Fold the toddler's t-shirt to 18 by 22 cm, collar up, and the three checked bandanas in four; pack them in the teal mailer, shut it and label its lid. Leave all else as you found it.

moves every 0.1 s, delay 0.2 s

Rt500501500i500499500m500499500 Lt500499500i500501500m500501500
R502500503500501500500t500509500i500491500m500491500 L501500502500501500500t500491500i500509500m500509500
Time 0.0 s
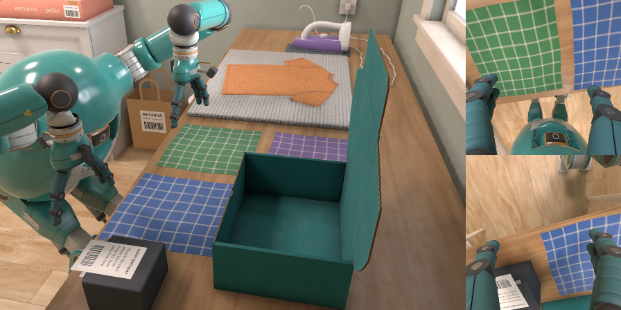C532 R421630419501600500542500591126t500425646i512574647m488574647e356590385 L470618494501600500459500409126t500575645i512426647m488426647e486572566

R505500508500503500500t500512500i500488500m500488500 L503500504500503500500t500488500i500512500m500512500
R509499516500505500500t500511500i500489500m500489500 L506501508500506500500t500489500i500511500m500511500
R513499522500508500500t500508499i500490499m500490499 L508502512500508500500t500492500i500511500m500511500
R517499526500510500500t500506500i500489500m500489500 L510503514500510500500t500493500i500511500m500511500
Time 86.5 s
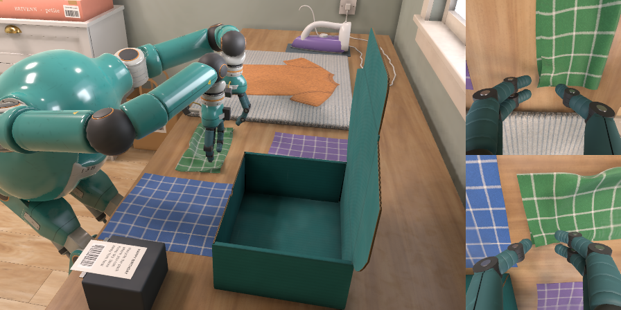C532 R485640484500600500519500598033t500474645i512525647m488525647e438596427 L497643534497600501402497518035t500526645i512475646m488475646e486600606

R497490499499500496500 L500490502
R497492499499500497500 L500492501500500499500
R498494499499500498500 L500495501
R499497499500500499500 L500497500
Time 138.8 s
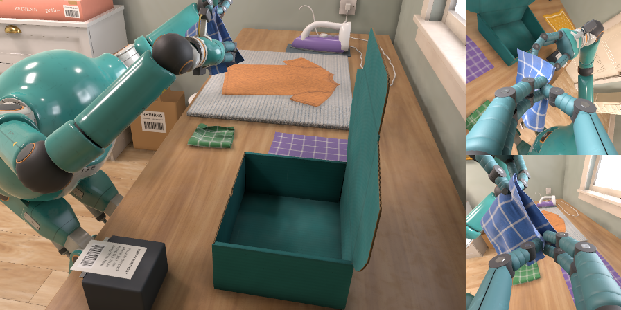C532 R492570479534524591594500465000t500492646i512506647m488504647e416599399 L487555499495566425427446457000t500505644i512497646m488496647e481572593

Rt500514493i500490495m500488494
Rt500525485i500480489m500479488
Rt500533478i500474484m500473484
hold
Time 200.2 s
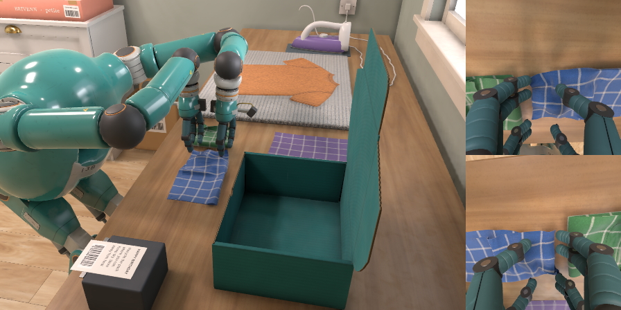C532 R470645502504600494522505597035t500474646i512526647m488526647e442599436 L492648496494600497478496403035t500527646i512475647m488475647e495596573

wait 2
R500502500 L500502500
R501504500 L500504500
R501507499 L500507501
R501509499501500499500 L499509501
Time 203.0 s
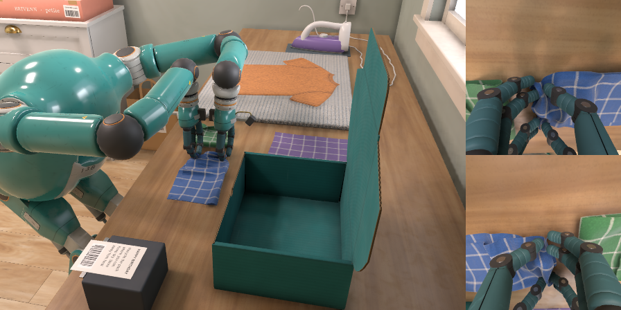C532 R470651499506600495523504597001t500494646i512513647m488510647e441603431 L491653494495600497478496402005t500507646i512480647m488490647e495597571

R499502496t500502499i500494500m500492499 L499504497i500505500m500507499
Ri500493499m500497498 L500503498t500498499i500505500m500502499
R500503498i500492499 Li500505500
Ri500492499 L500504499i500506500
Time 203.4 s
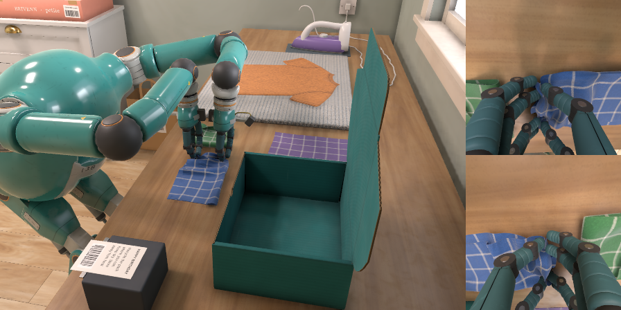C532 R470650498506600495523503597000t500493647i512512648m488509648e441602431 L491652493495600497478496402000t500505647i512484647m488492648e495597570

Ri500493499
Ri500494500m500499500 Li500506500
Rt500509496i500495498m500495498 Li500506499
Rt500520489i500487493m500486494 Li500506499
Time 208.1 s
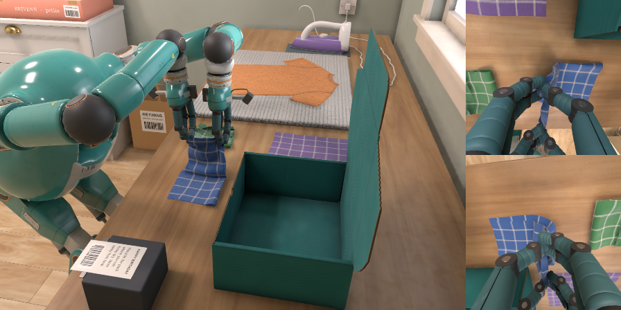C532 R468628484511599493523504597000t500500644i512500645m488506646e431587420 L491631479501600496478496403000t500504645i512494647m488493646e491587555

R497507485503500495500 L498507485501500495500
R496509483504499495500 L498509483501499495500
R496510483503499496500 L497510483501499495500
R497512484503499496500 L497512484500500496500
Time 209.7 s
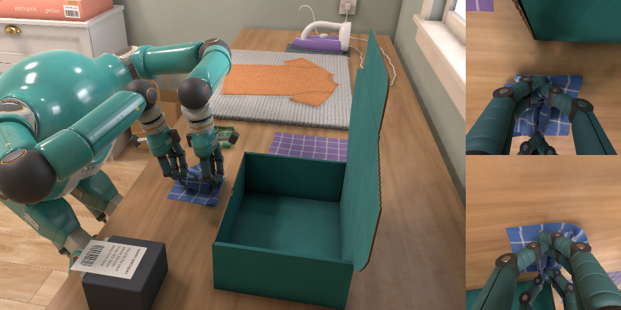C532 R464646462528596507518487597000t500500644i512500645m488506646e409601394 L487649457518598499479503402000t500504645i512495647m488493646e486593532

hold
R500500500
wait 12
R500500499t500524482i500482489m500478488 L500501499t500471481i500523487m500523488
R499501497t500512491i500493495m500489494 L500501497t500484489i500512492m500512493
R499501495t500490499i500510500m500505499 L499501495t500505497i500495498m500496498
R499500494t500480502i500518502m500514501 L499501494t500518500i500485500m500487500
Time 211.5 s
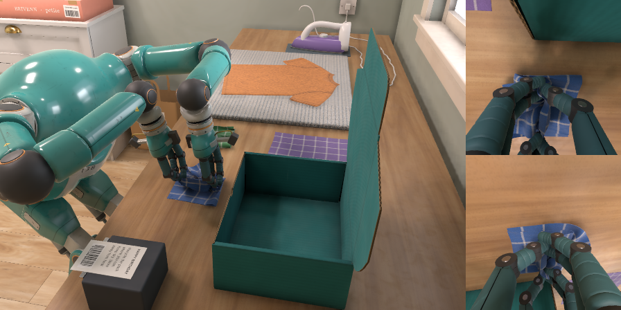C532 R464647462528596507518488598000t500500644i512500645m488506646e409601394 L487649457518598499478503402000t500504645i512495647m488493646e486593532

R498500494t500476503i500518502m500517502 L499500494t500520501i500483501m500485501
R498500493m500514501 L498500493
R498500491t500493500m500505500 L498500491t500506501i500495501m500495501
R498500490t500499500 L498500490t500501500i500499500
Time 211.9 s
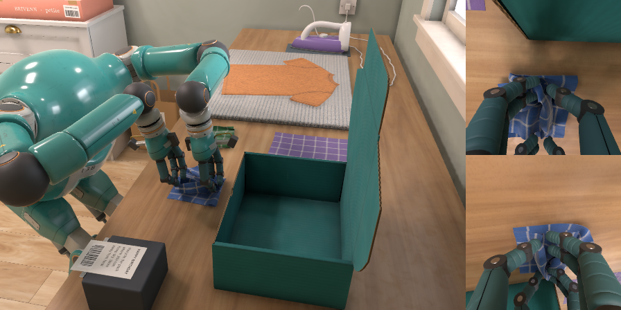C532 R463647459528596507518488598020t500480645i512517646m488519647e406601392 L486649454518598499479503402021t500520645i512481646m488482646e484593529

R498500489t500501500 L497500489t500499500
R498499489t500501500 L497499489
R498497489 L497497489
R498495490 L498495490
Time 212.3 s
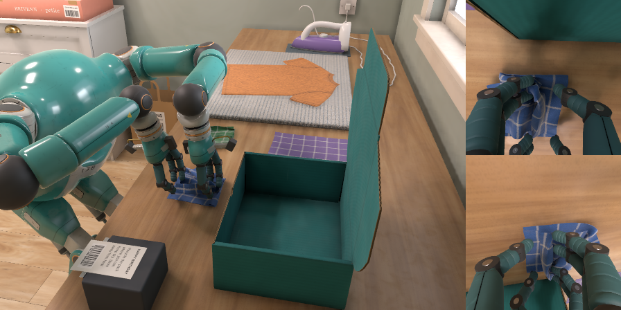C532 R462647455528596507518487598027t500477645i512521647m488522646e402601390 L485649450518598499478503402027t500523645i512479647m488479647e482594525

R498491491 L498491491
R498486492 L498486492
R499479494 L499478494
R500475497 L500474497
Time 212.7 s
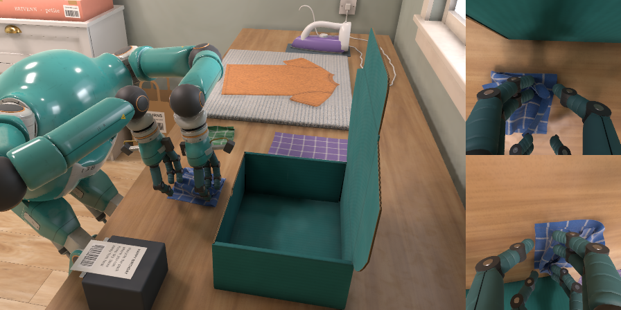C532 R461644450528596507518487598027t500477645i512521647m488522646e398600389 L484646446518598499479503402026t500522645i512479647m488479647e478592521

R500482499 L499482499500500501500
L499495500
hold
hold
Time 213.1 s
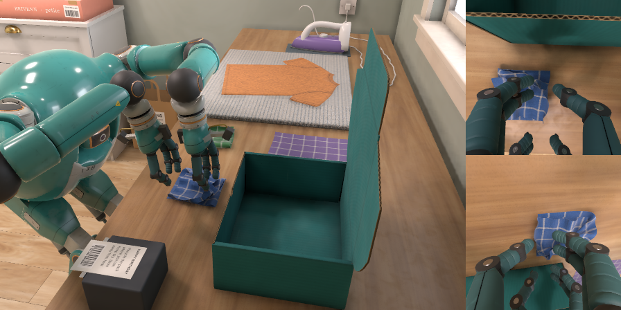C532 R461635449528596507518487598027t500477645i512521647m488522646e398597389 L484638445517598499479503402026t500522645i512479647m488479647e476589520

R500500500
hold
R499497498 L500497502
R498492496 L501492507499501500500
R496486492501500501500 L502484513497501501500
R495481489501500503500e490490498 L503478520495501503500
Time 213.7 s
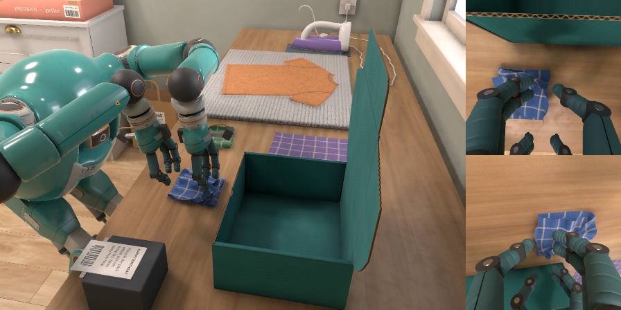C532 R461635449527596507518487597027t500477645i512521647m488522646e397597389 L484637445518598499478503402026t500522645i512479647m488479647e477588521

R494480487500500503500 L503477525495501504500
R495483488500500503500 L504480529495501504500
R497487489 L505484532495500504500e516494540
R498491491501500502500 L506488533495500504500e514494542
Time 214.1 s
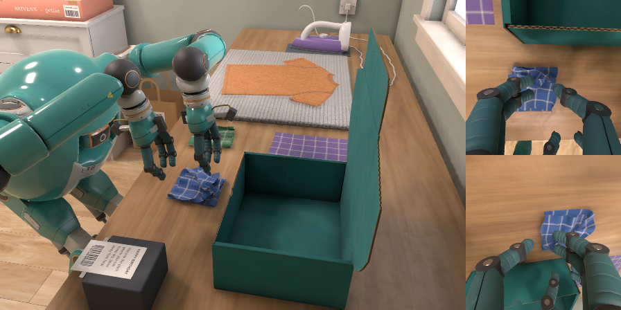C532 R458627444524597508519487597027t500477645i512521647m488522646e393593388 L485628454514599492477495403026t500522645i512479647m488479647e484584535

R498494493 L507490535496501504500e513500540
R499495494500500501500 L507492536496501504500e511502540
R500496494 L507493537496500504500
R499496495500500501500 L508494538496500505500
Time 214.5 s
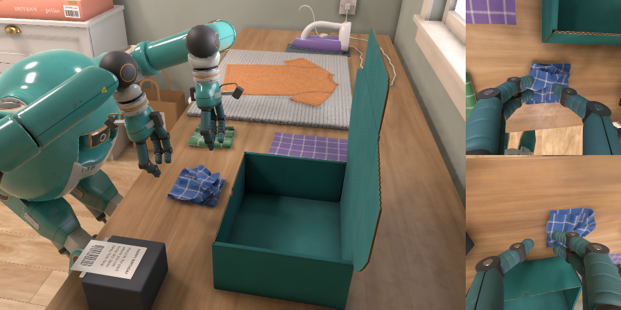C532 R457623440522597509519486597027t500477645i512521647m488522646e392592388 L488623469508598484477486404026t500522645i512479647m488479647e490584553

R499497496 L508495538496501505500
R500498497500500501500 L508497537497501504500
R500499498 L507498532498500503500
R500500499500500501500 L505499524498500502500
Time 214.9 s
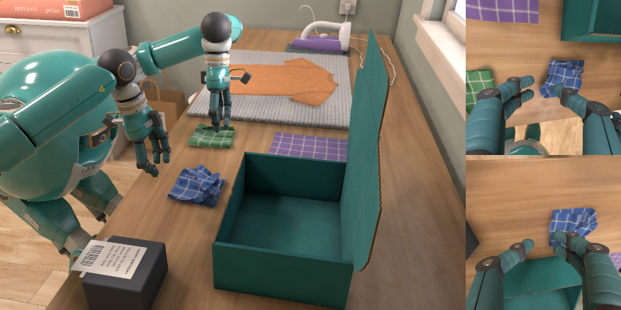C532 R457622438521597509519486597027t500477645i512521647m488522646e391592388 L491621485501597478477478405026t500522645i512479647m488479647e492586572

L503499515
R500500500 L502500506500500501500
L500500501
hold
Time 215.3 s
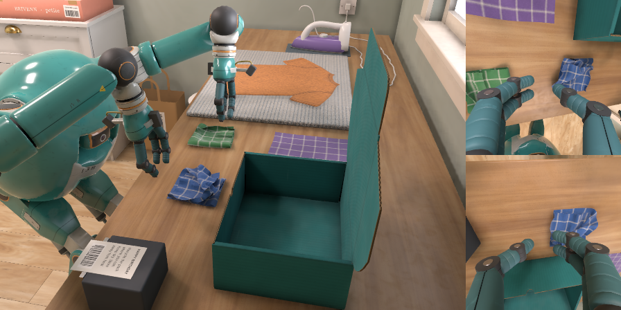C532 R457622438520598510519487597027t500477645i512521647m488522646e391592388 L493620494499597475478475406026t500522645i512479647m488479647e492588580

hold
hold
R500500499 L500500499500497500500
R501500498 L500501497501494501500
R502499496500500501500 L499501496502490501500
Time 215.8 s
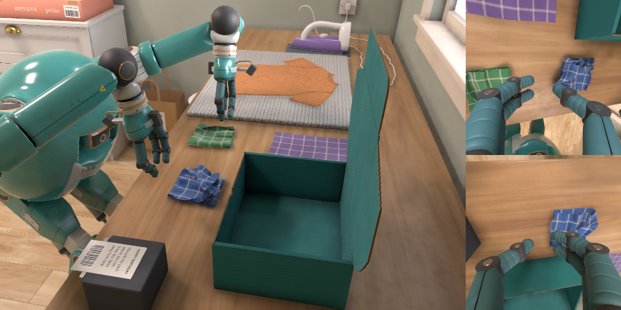C532 R457622438520598510519487597027t500477645i512521647m488522646e391592388 L493620494498597475478476405026t500522645i512479647m488479647e492588579

R503499495 L499502495503486501500
R503499494500500501500 L499502494503483502500
R503500494 L499502494503482502500
R504500494500500501500 L499502494503482502500e498491490
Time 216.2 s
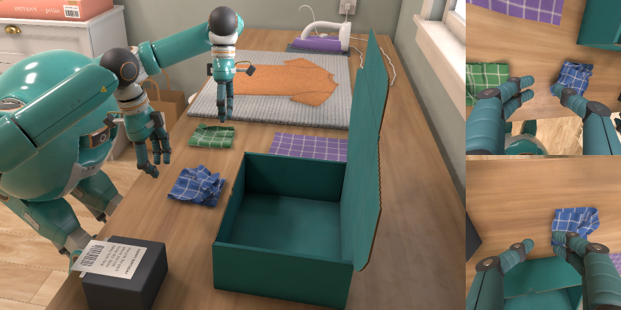C532 R458621436519598510519487597027t500477645i512521647m488522646e392592388 L493621492501598478495478402026t500522645i512479647m488479647e492586576

R504499494 L499503494503482502500e498492490
R504499494500500501500 L499502493503482502500
R503500494 L498503493503483502500
R503499494501500501500 L499503494503483502500
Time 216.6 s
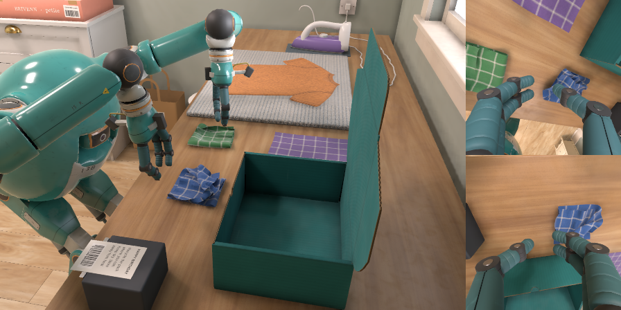C532 R459621433517598510519487597027t500477645i512521647m488522646e393593388 L492622490503599483523483404026t500522645i512479647m488479647e491583571

R503499494 L499503494503482502500
R504500495500500501500 L499503494503482502500
R504500495 L499503494503482502500
R504500495500500501500 L499503494503482502500
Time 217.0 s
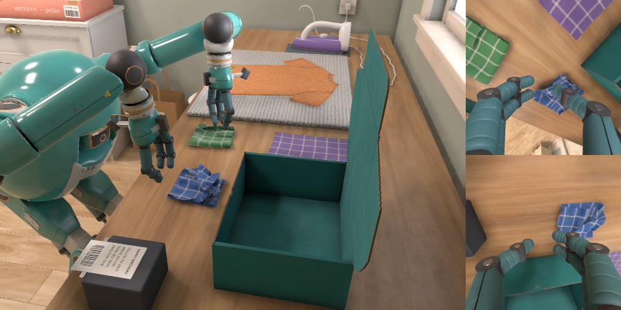C532 R461621431516598511520486597027t500477645i512521647m488522646e393593388 L492623487504599489548488413026t500522645i512479647m488479647e491582566

R504499494 L499503493503482502500
R504500494500500501500 L499504493503483502500
R504500494500500501500 L499504494503483502500
R504500495 L499504494504482502500
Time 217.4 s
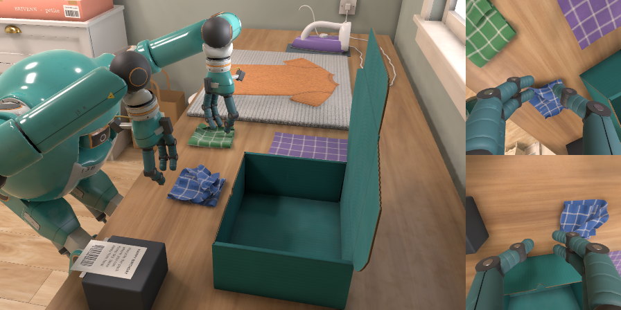C532 R462620428515598511520487597027t500477645i512521647m488522646e394593388 L491625484503600494570494429026t500522645i512479647m488479647e490581561

R504500495500501501500 L499504494503482502500
R504500495 L499503494502482502500
R504500495500500501500 L499503494501482502500
R504500495 L499504494501482501500
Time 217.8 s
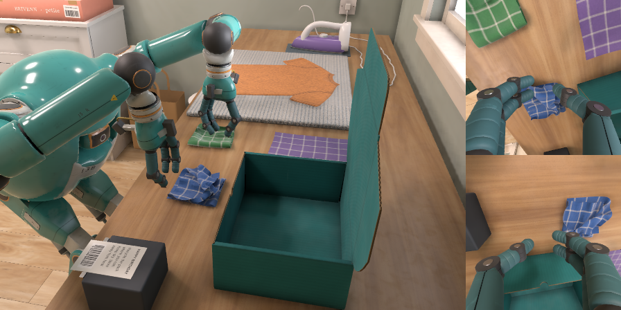C532 R464620426513599511521487597027t500477645i512521647m488522646e395593389 L491626482501600499587499450026t500522645i512479647m488479647e489581556

R504500496501500500500 L498504494500482500500e497494495
R504500496 L498503494500482500500e497494496
R504500496 L499503495500482500500e498497495
R504501496 L500504494500482501500e499500495
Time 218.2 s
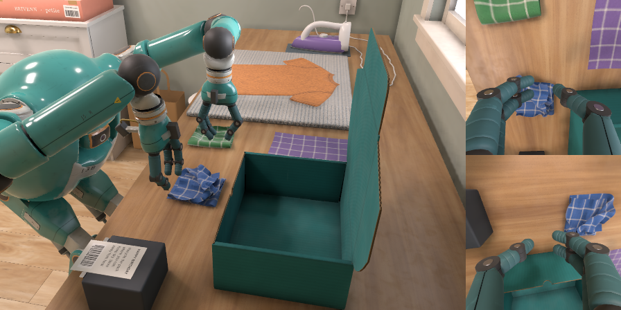C532 R466620424512599512521486597027t500477645i512521647m488522646e396593389 L490628479500600500597500476026t500522645i512479647m488479647e488579553

R504500496501500501500 L499503494500482501500e499500495
R504500496 L498503494500482500500
R504501496 L499504495500482500500
R504501496 L499504495500482500500
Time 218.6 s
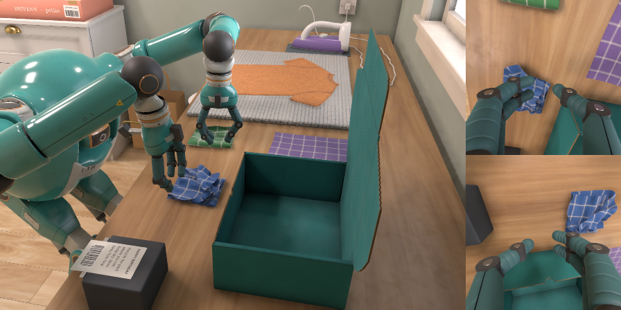C532 R468620422512598513521485597027t500477645i512521647m488522646e397594390 L490629477499600500600501503026t500522645i512479647m488479647e488579551

R504500496 L499504494500482500500
R504500496501500500500 L499505494500482500500
R505501496 L499505494500482501500
R505501496 L499506494500482501500
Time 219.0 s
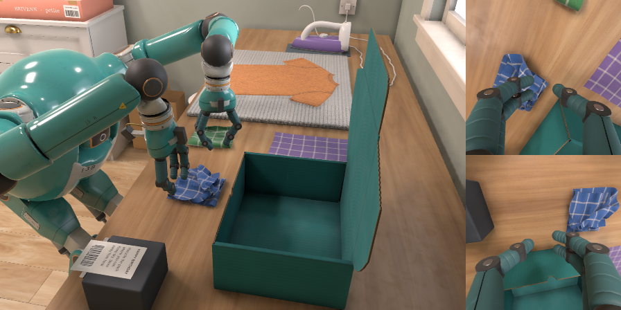C532 R469621421512598513521485597027t500477645i512521647m488522646e398594390 L489631474499600500595501530026t500522645i512479647m488479647e487579549

R504501496500500501500 L499507495500481500500
R504501495 L499508495500482500500
R505501495 L499508494500482500500
R505501495501500500500 L499509494500482500500
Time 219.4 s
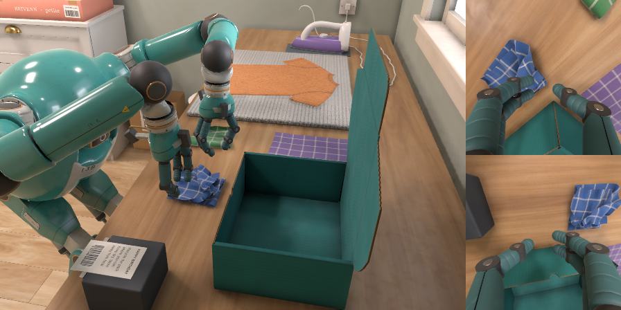C532 R471621419511598514521484597027t500477645i512521647m488522646e400594390 L489634472499600499583501555026t500522645i512479647m488479647e487579547

R504501495 L499510495500482500500
R504502494 L499514495500486501500
R504503494 L499517495500491501500
R504503495 L499518496500495500500
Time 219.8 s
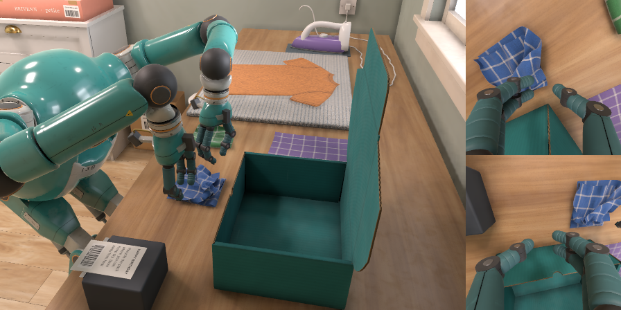C532 R473621417511598515521483596027t500477645i512521647m488522646e401595391 L488638470499600499566502575026t500522645i512479647m488479647e487581545

R503503496 L499517498
L500510499
hold
L500500500
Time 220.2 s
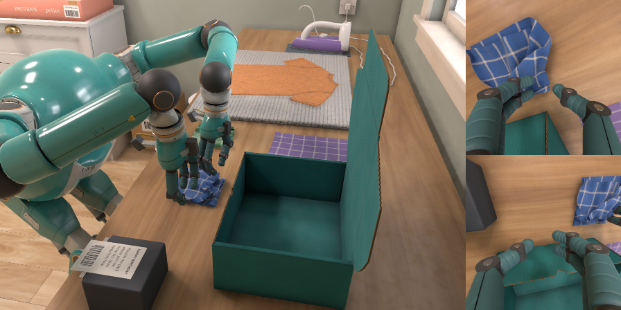C532 R475623415511598515521483596027t500477645i512521647m488522646e401596391 L488645468499600499561502579026t500522645i512479647m488479647e487583544

hold
hold
L500502500
L500504500
L500506500
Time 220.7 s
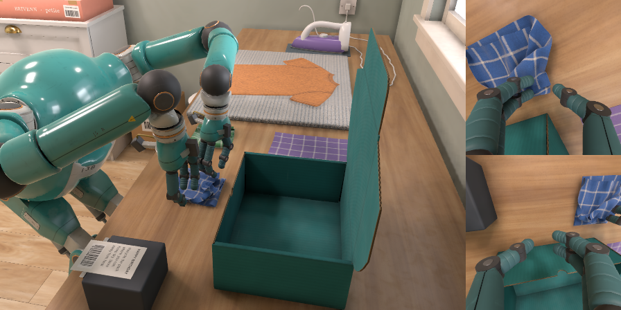C532 R475623415511598515521483596027t500477645i512521647m488522646e401596391 L488646468499600499561502579026t500522645i512479647m488479647e488584544

L500507500
L500508500
L500508500
L500506500
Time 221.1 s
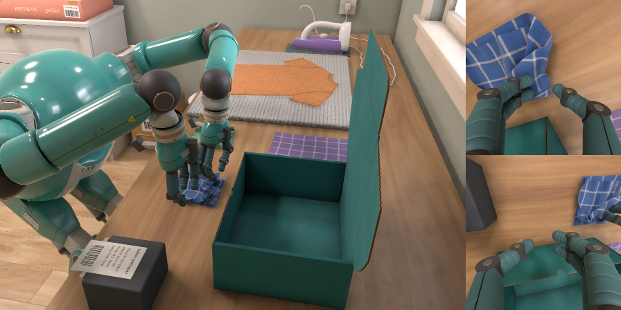C532 R475623415511598515521483596027t500477645i512521647m488522646e401596391 L488649468499600499561502579026t500522645i512479647m488479647e488585544

L500504500
hold
L500501500
hold
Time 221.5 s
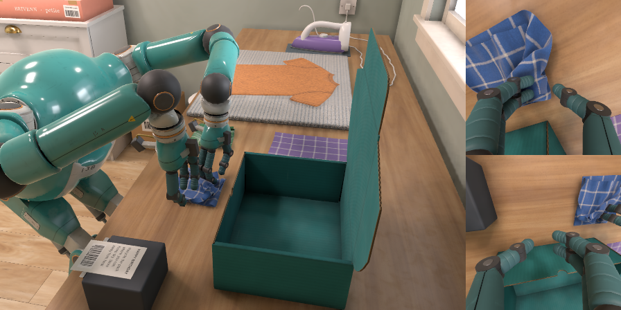C532 R475623415511598515521483596027t500477645i512521647m488522646e401596391 L488651468499600499561502579026t500522645i512479647m488479647e488586544

hold
L499500499t500495500i500505500m500506500
L498500498
L498499497i500505500m500506500
L498499497t500495500i500505500m500506500
Li500505500m500506500
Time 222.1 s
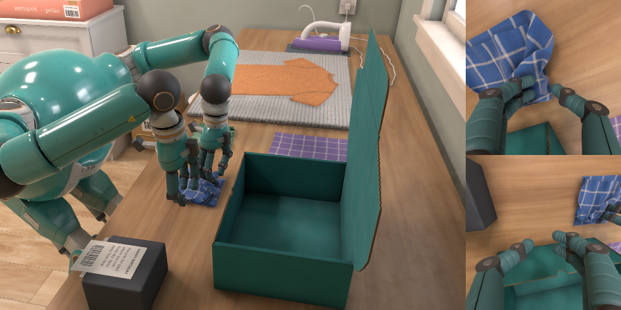C532 R475623415511598515521483596027t500477645i512521647m488522646e401596391 L487651468499600499561502579018t500518645i512482647m488483647e488586543

L499500498t500496500i500505500m500506500
L498500498t500495500i500505500m500506499
L498500498i500505500m500506499
L498499498t500495500i500505500m500506500
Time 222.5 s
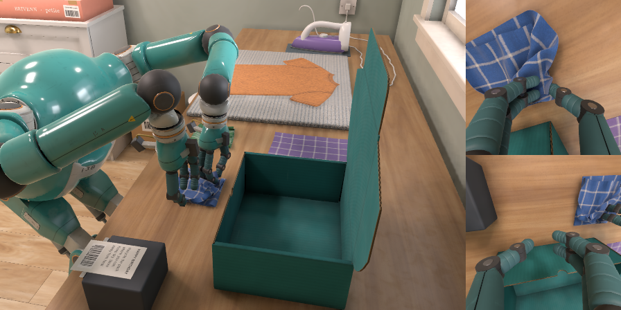C532 R475623415511598515521483596027t500477645i512521647m488522646e401596391 L487651467499600499561502579008t500514645i512488647m488490647e488586542

L499499498t500495500i500505500m500505500
Lt500495500i500505500m500505500
Lt500495500i500505500m500505500
L500500500t500495500i500506500
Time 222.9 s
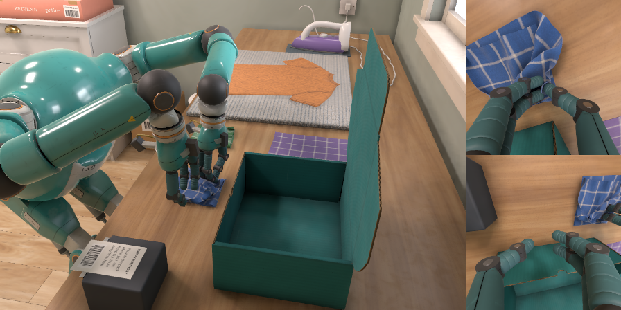C532 R475623415511598515521483596027t500477645i512521647m488522646e401596391 L486651466499600499561502579000t500508646i512493647m488495647e487586541

Lt500494499
Lt500486493i500511494m500512494
Lt500475485i500521489m500521489
Lt500467477i500527483m500527483
Lt500469479i500526485m500525485
